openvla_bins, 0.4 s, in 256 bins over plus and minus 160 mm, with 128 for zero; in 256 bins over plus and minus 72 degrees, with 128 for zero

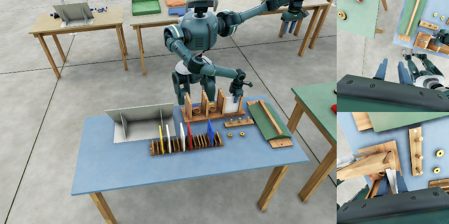R 453 -81 1585, 5 72 69, 15 68 -72, 19. L 734 -497 1425, 6 72 69, -98 16 -8, 30. Base. Camera 1203, -5 -72 -69

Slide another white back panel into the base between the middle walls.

127 120 120 128 128 128 52 128 128 128 128 128 128 68 128 128 128
